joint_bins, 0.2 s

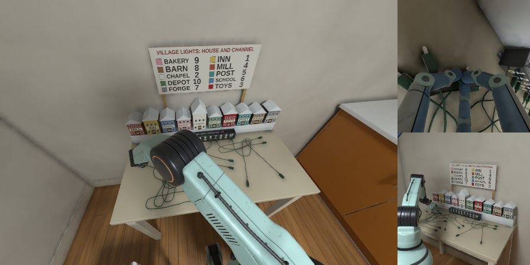R joints -42 55 76 114 -47 -10, 564 342 821, 58 -28 -77, 6 -92 38, 4, tips 0 -12 145, 4 2 141, -11 8 145. Torso joints 253. Base. Camera 54 199 1503, 69 -10 -71, -14 -99 0

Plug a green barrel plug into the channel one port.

127 122 131 131 126 125 0 128 126 130 132 129 130 125 130 130 128 128 128 128
